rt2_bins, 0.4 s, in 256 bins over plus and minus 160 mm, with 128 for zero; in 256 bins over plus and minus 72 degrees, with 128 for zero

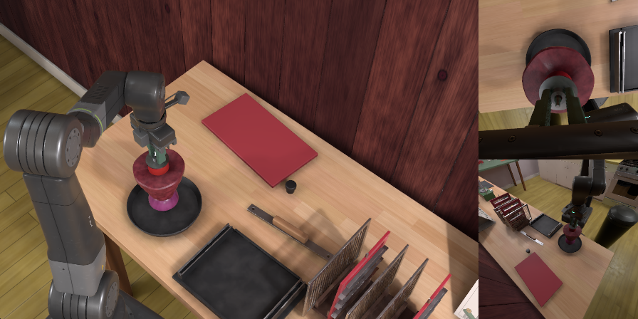R 424 95 232, 1 0 -100, -22 -98 -1, 19. Base. Camera -244 -587 1420, 51 34 -79, 56 -83 0

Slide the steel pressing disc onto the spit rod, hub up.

0 128 128 128 128 128 128 177 128 128 128
